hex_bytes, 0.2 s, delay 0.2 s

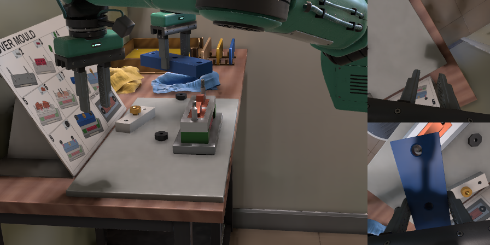R -30 289 1233, 0 100 1, -68 0 -73, 58. L -166 275 872, 0 100 0, -78 0 -63, 30. Base. Camera 1298, -1 34 94, 100 3 0

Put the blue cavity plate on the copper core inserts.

A2A81E7EE812805BD2912800800800800800800BAD800800800
